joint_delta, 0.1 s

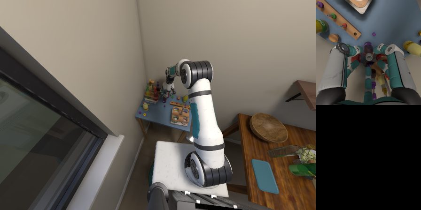R joints -15 52 81 4 46 -56, 669 176 165, 1 5 -100, 36 93 5, 54, tips 0 -37 147, 33 -11 147, 20 27 147, -20 28 147, -33 -11 147. Torso joints 862. Base. Camera 14 196 945, 55 6 -83, 10 -99 0

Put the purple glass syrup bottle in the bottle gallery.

R482557425472525558488t500503499i494503498m497495498r504495498l506502498 B500500500
